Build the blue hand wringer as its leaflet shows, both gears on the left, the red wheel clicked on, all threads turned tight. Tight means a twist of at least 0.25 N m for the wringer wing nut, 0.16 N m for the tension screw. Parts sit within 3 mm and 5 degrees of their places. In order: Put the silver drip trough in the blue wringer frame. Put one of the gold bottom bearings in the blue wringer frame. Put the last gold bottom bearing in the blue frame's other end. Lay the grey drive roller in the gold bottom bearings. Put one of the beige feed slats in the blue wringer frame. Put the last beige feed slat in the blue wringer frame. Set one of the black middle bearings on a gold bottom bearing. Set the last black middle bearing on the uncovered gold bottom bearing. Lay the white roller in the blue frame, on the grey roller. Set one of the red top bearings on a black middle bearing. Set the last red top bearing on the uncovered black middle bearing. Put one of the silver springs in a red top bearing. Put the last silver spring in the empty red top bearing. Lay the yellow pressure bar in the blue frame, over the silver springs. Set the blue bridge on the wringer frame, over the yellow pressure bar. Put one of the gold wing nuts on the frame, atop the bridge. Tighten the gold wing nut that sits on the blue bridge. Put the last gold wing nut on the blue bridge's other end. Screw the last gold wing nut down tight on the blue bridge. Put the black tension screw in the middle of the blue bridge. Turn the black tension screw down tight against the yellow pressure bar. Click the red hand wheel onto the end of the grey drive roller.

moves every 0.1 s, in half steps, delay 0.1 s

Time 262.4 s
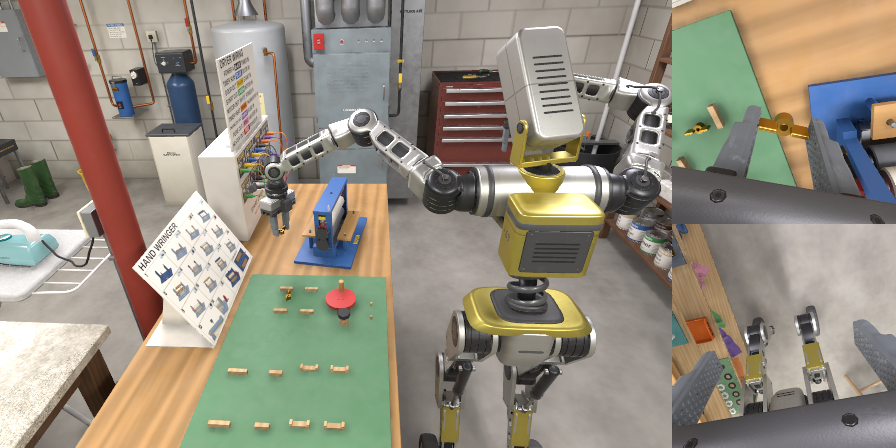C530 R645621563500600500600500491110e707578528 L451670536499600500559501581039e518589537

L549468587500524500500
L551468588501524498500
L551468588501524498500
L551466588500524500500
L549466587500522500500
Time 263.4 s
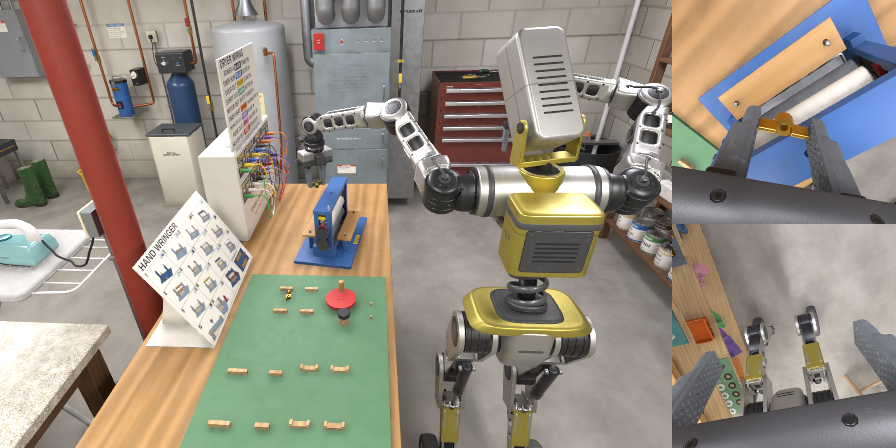C530 R645621563500600500600500491110e707578528 L479652583499600500588501547039e542585549

L548474589500520500500
L548484586500520500500
L545496578501518498500
L531514552503512499500
L515526528502506501500
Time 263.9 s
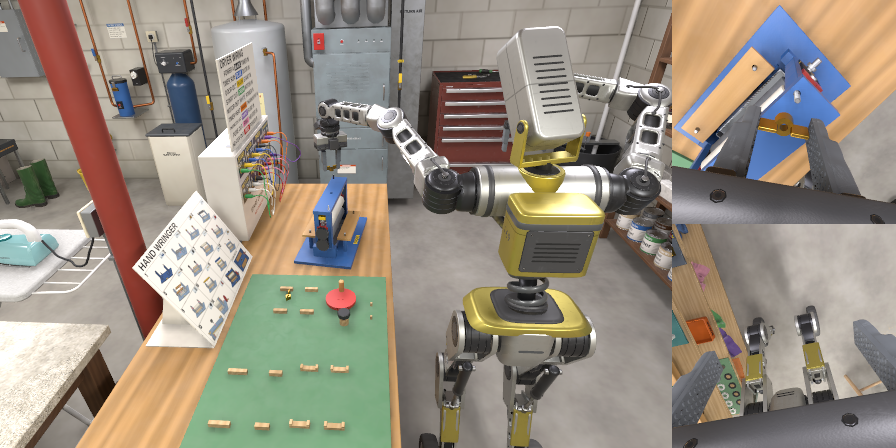C530 R645621563500600500600500491110e707578528 L492648605500600500595501531039e540593551

L504520509
L501508503501502498500
hold
L500498500500500500500
L498500499
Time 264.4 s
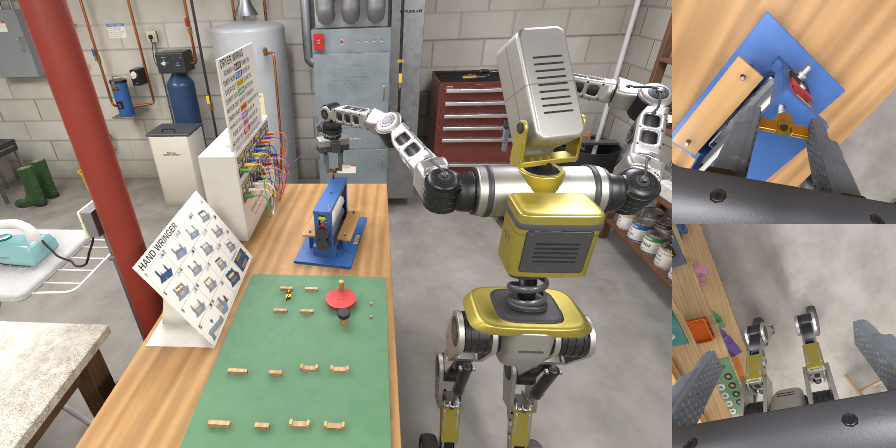C530 R645621563500600500600500491110e707578528 L493651607500600500596500529039e539596552

L497504501
L496510500502500501500
L496512500
L500510500
L500510500
L500512500
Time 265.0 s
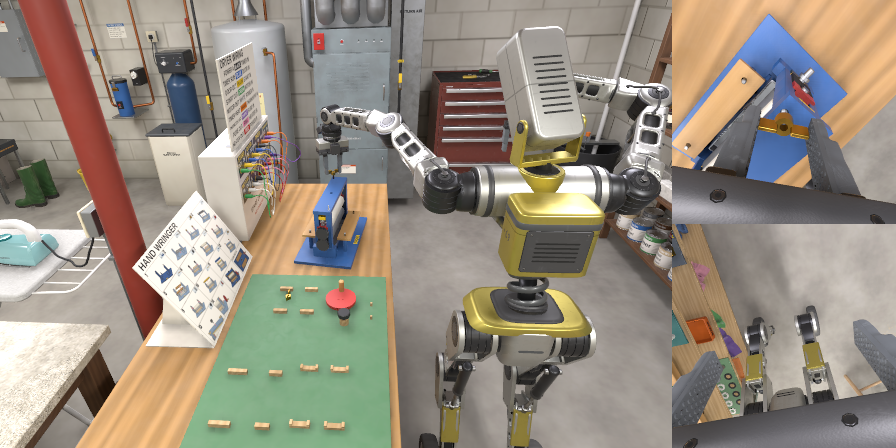C530 R645621563500600500600500491110e707578528 L492654607499600501596500529039e539597552

L500512500
L500510500
hold
hold
hold
